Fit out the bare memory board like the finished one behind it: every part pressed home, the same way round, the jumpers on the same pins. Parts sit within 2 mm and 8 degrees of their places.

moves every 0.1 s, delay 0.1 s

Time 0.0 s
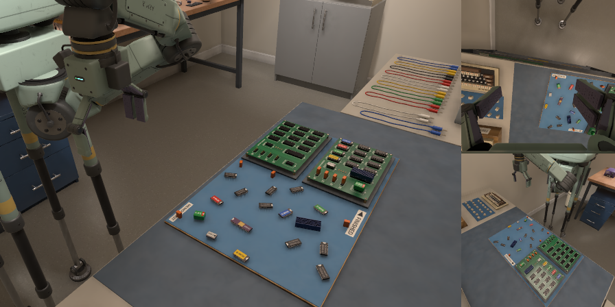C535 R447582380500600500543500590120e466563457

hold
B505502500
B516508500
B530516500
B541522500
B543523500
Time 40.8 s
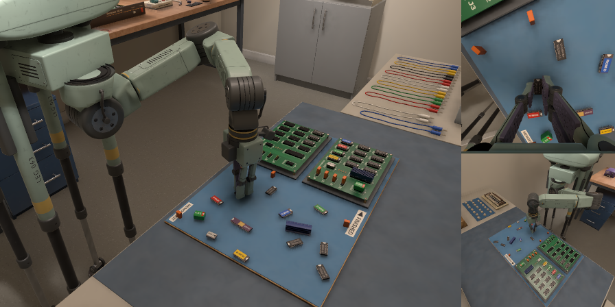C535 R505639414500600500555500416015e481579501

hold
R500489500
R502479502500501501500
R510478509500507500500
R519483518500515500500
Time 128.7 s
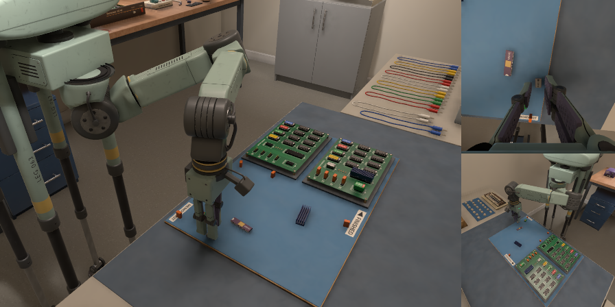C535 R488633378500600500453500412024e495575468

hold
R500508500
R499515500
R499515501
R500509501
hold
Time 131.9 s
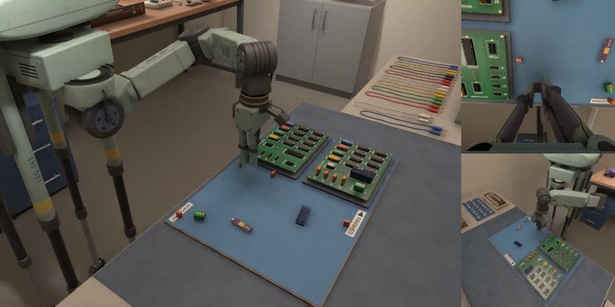C535 R512626431499600499446499416012e473582511

R525505555501502500500
R522507548501502500500e479496514
R517509536e483492509
R511509525500501499500
R506507512
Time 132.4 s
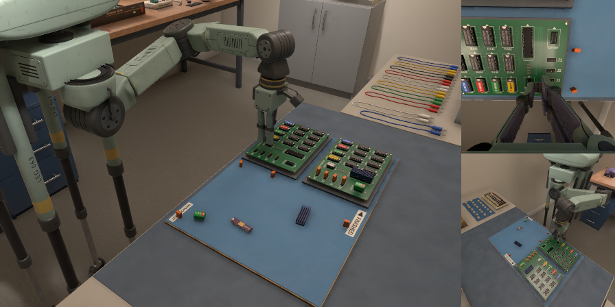C535 R524629458499600500443500418012e461582520

hold
hold
hold
hold
hold
R500502500
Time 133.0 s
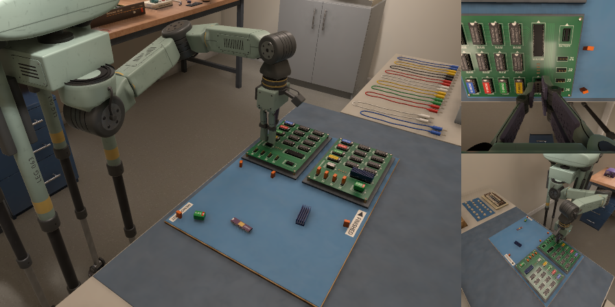C535 R526630461500600500443500418012e460584521

R500505500
R500506500
R500506500
R500505500
R500504500
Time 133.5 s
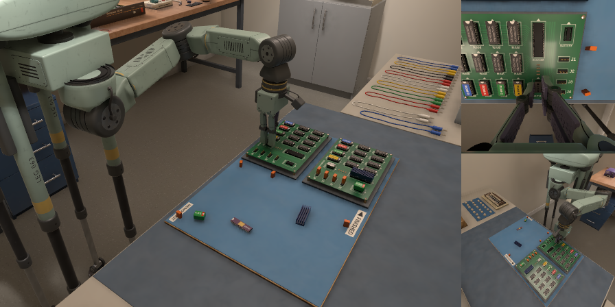C535 R526633461500600500443500418012e460585522

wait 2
R500504500
R500507500
R500509500
R500510500
R500510500
hold
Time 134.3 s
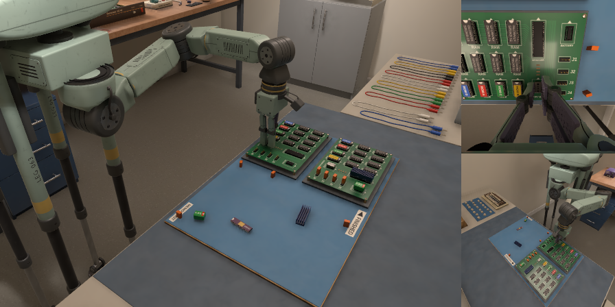C535 R526634461501600500443500418012e460585522

hold
R500504500
R500500500
R500499500
hold
R500498500
hold
R500498500500500500510
R500498500500500500507
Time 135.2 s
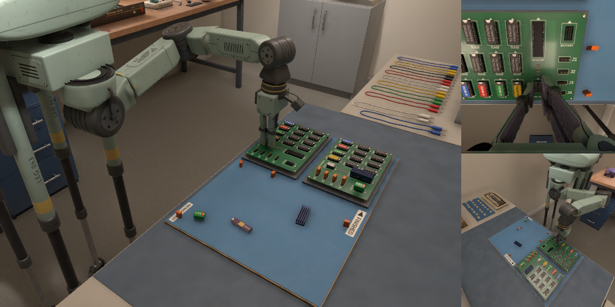C535 R526634461500600500442500418012e460585522

R500499500
hold
R500499500
R500490500
R500482499500502500508
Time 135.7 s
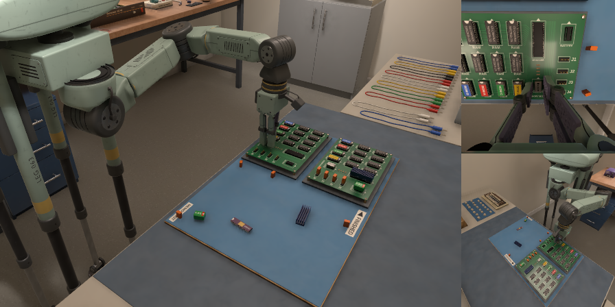C535 R526633461500600500443500418019e460585522

R497482492500510500500
R495487483500521500500
R492493472500534500500
R490496465500543500500
R489498461500548500500e517494485
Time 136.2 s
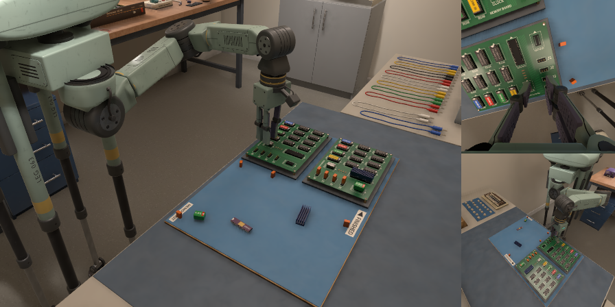C535 R523625452500600500417500445027e463583519

R489499460500551500500e518493483
R488500459500552500500e521500482
R488502459500551500500
R488502458500552500500e521497478
R489503459500551500500e519494477
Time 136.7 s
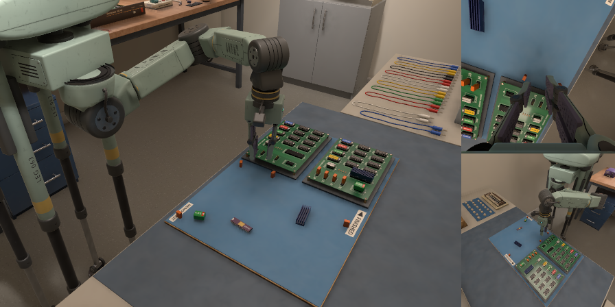C535 R517626431500600500406500533027e474583510

R488503459500552500500
R488504459500552501500
R488505459499552501500e524509470
R489506459499551500500e518497470
R488506459499553500500e518499468
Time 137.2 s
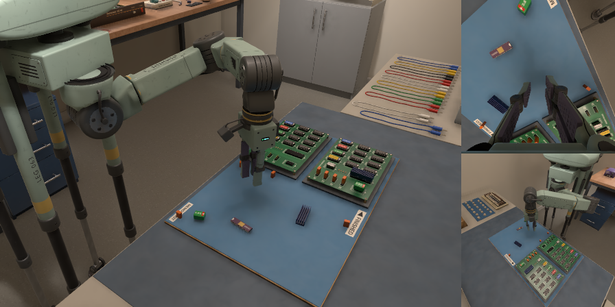C535 R511628409500600500471500596027e486584496

R488507459500552500500e519505467
R489509462500548500500e519513468
R491509467500542500500e516513471
R492510474499533500500
R495510482499522500500
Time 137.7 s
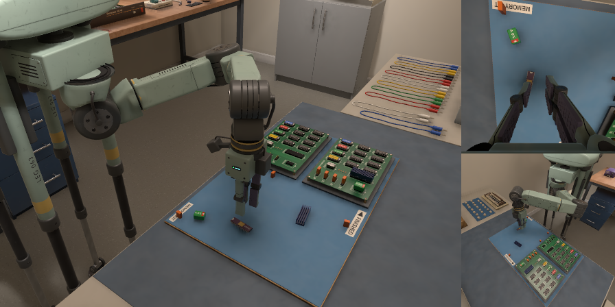C535 R505632390500600501553500585027e495587479

R497507491499512500500
R499502497
hold
hold
R500507501500499500500
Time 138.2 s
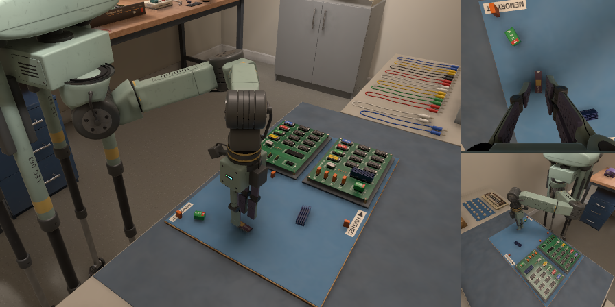C535 R504634386500600500566500575027e497589475

R500514501500498500500
R500513501
R500508500
hold
hold
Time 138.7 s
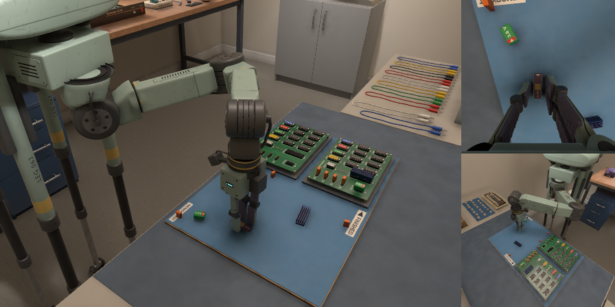C535 R504639386500600500564500577027e497592476

hold
R500500500500500500473
hold
hold
hold
hold
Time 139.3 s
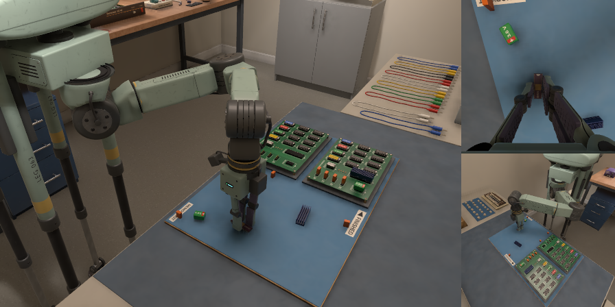C535 R504639386500600500564500577015e497592476

hold
hold
hold
hold
hold
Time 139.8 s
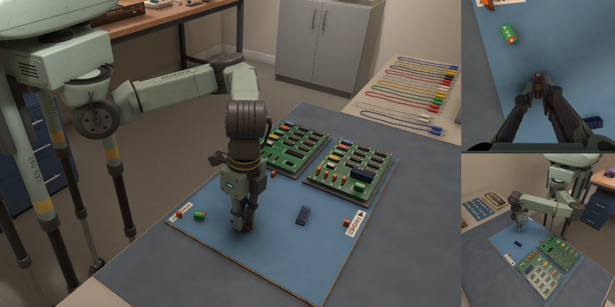C535 R504639386500600500564500577015e497592476

R500489500
R501479501500498500500
R504478507500490500500
R508485515501479500500
R514490523500467500500
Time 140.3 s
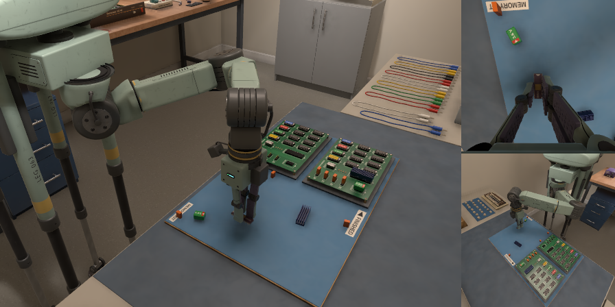C535 R505632387500600500560500580014e497588476

R518492529500457500500
R520493533500451500500
R521495535500449500500
R521496535500448500500
R521496535500448500500
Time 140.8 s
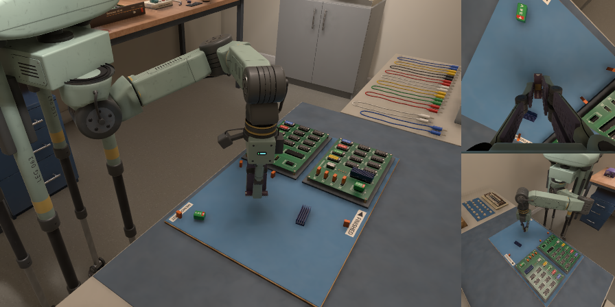C535 R514628402500600500488500599014e490583488

R521497535501448500500
R521498535501449500500
R521499535500448500500
R521499535500448500500e482486515
R521499535500449499500
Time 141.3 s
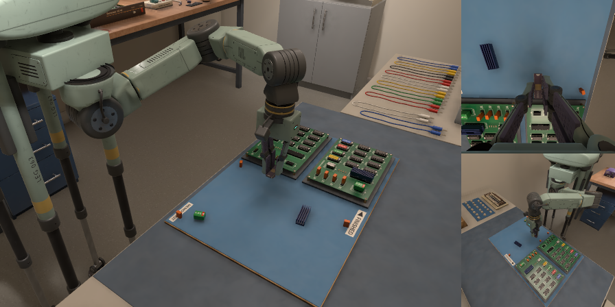C535 R525627421500600500412500548014e481577499

R521500534501449499500e489498512
R520502534500449500500e493505511
R521504535500448500500e493503510
R519504532500453500500
R516504528501459500500
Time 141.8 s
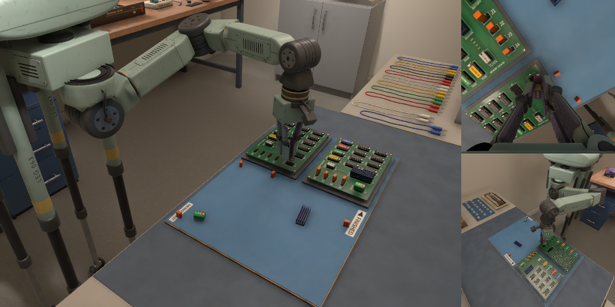C535 R536628439500600500410500457014e475575505

R513507521501468500500
R509507514501478499500
R505505507500489499500
hold
hold
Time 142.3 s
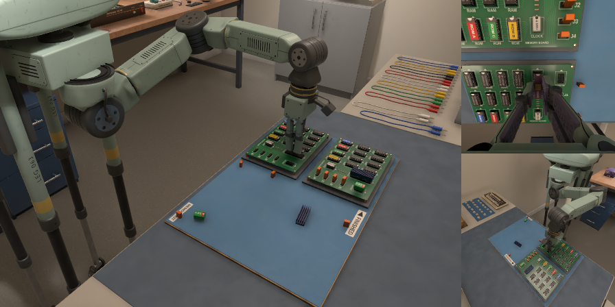C535 R542630449500600500442500418014e473574507

R499500500500500500500
hold
R500500500
R500503499
R500506500
